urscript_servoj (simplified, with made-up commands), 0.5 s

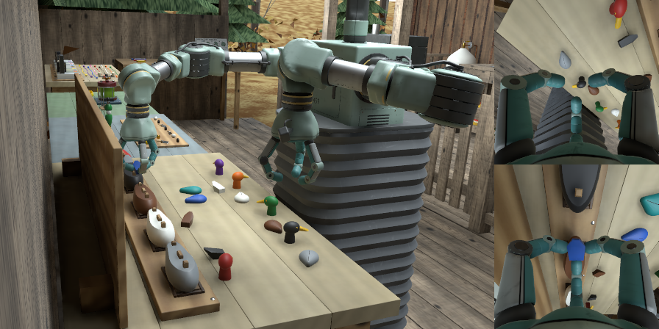R joints 92 13 -100 63 -113 98 46, 609 -73 96, 0 1 -100, -89 45 0, 25, tips 0 -22 132, 18 10 132, -17 10 132. L joints 98 72 -87 126 -123 120 3, 371 352 185, 0 0 -100, 98 -18 0, 39, tips 0 28 132, 23 -14 132, -24 -14 133. Torso joints 400. Base. Camera 829 1242 507, -36 -89 -28, -93 36 4
right: servoj([1.6030, 0.2205, -1.7533, 1.0978, -1.9781, 1.7053, 0.8110])
right: rq_move(209)
right: set_thumb([0.000, -0.022, 0.132])
right: set_index([0.018, 0.010, 0.132])
right: set_middle([-0.017, 0.010, 0.132])
left: servoj([1.7074, 1.2573, -1.5175, 2.1920, -2.1461, 2.0928, 0.0549])
left: rq_move(185)
left: set_thumb([0.000, 0.028, 0.132])
left: set_index([0.023, -0.014, 0.132])
left: set_middle([-0.024, -0.014, 0.133])
set_torso([0.400])
set_base([0.000, 0.000, 0.0000])

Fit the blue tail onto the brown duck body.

right: servoj([1.5853, 0.1646, -1.7505, 1.0373, -1.9896, 1.6991, 0.8820])
right: rq_move(215)
right: set_thumb([0.000, -0.021, 0.131])
right: set_index([0.017, 0.009, 0.131])
right: set_middle([-0.016, 0.009, 0.131])
left: set_thumb([0.000, 0.028, 0.133])
left: set_index([0.024, -0.014, 0.132])
set_base([0.000, 0.000, -0.0002])
